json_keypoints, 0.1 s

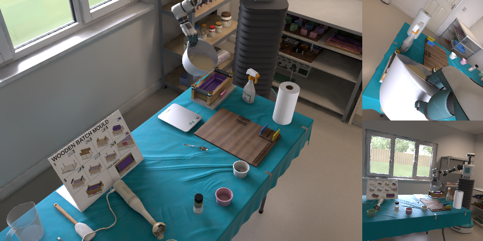R 477 -503 261, 3 6 -100, 76 65 6, 2, tips 15 39 124, 22 59 125, 4 53 126, -13 59 122, -27 80 108. Base. Camera 2501 -492 1434, -74 -3 -67, -4 100 0
{"arm": {"points": [473.3, -510.3, 380.2, 468.6, -509.8, 259.9, 485.0, -495.7, 261.2], "thumb": [15.2, 39.5, 124.0], "index": [22.1, 59.3, 125.0], "middle": [4.4, 53.0, 125.8], "ring": [-12.6, 59.0, 121.7], "little": [-26.6, 79.8, 108.2]}, "base": [0.0, 0.0, 0.000]}

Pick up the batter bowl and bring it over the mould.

{"arm": {"points": [474.0, -507.9, 385.0, 470.8, -506.7, 264.6, 485.9, -493.7, 266.0], "thumb": [19.9, 78.9, 100.6], "index": [20.2, 46.3, 120.5], "middle": [4.4, 47.1, 123.0], "ring": [-12.2, 54.2, 119.9], "little": [-27.2, 78.3, 108.5]}, "base": [-0.1, -0.1, 0.000]}
